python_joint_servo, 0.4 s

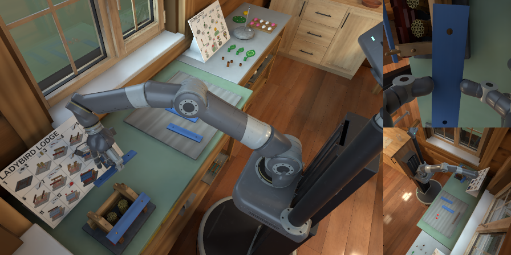R joints -17 56 10 54 -28 112 -3, 613 296 154, -44 11 -89, 88 -15 -45, 34, tips 0 -30 158, 30 95 176, 0 28 160, -30 99 175. Torso joints 729. Base. Camera 104 614 1025, 31 -58 -75, -85 -52 4
arm.servo_j([-0.292, 0.982, 0.178, 0.946, -0.495, 1.948, -0.059])
arm.gripper.move(0.034)
arm.move_thumb(0.000, -0.030, 0.158)
arm.move_index(0.030, 0.095, 0.176)
arm.move_middle(0.000, 0.028, 0.160)
arm.move_ring(-0.030, 0.099, 0.175)
torso.move(0.729)
base.move(0.000, 0.000, 0.000)

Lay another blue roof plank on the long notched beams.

arm.servo_j([-0.429, 1.194, 0.211, 0.580, -0.577, 2.180, -0.178])
arm.gripper.move(0.019)
arm.move_thumb(0.000, -0.023, 0.156)
arm.move_middle(0.000, 0.018, 0.156)
